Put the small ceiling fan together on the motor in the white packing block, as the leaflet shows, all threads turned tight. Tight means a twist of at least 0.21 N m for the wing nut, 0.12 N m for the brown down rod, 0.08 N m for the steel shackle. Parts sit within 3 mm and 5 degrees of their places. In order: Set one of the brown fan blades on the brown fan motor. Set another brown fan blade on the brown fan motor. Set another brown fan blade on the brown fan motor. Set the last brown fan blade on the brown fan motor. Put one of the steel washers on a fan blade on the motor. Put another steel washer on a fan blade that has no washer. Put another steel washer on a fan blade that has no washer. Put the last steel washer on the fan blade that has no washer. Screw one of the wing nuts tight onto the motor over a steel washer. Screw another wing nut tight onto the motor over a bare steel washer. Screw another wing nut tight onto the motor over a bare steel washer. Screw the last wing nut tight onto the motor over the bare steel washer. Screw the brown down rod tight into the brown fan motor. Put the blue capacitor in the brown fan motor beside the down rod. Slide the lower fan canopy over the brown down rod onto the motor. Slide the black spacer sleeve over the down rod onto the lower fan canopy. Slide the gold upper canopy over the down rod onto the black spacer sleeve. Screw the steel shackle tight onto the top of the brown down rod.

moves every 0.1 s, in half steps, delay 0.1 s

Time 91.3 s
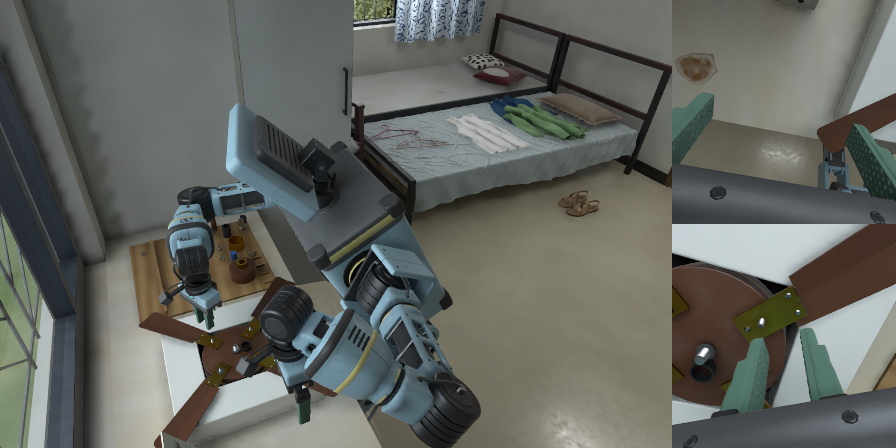C535 R408741476500600499425501566030e394695551 L476699389499600501462499593110e541681367

R447516618502534500500
R447518618500532498500
R445520615500532500500
R445520615502532500500e528498613
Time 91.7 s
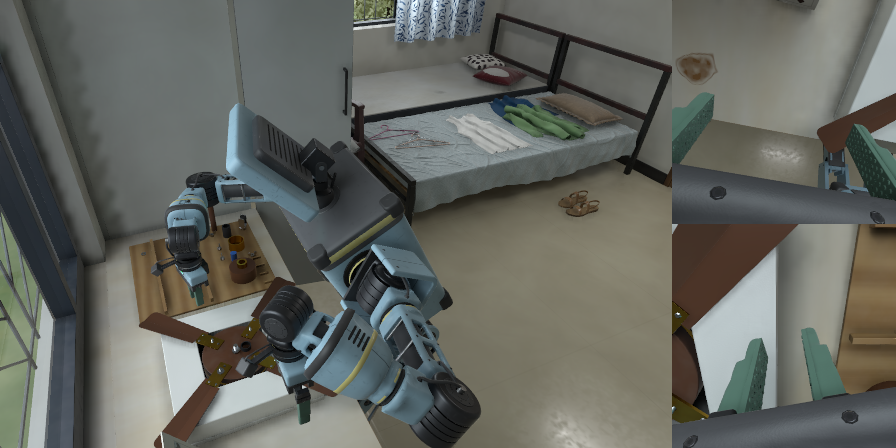C535 R396745502500600499444501583030e394698579 L476699389499600501462499593110e541681367

R447520616502532500500
R447520616500532500503
R445520617500534500500
R445518615500534500500
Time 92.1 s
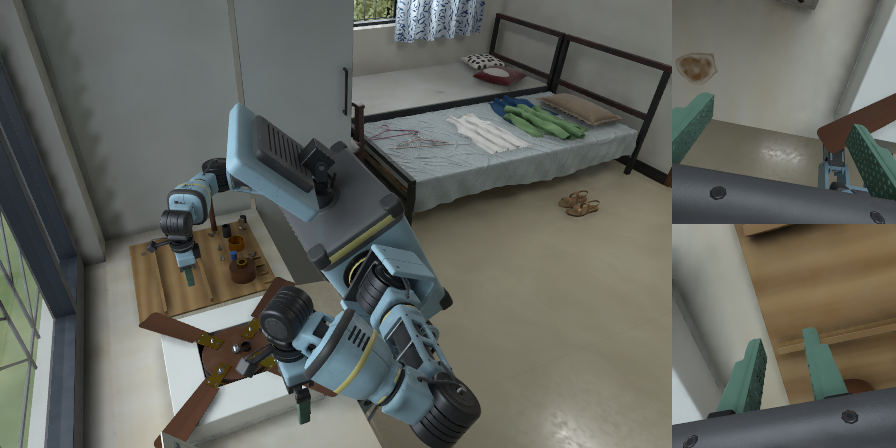C535 R385749528500600500466500594033e402698603 L476699389499600501462499593110e541681367

R445520615500532498500
R445520615500532500500
R445520613500532500500e543488553
R445520615500532500500e538486544
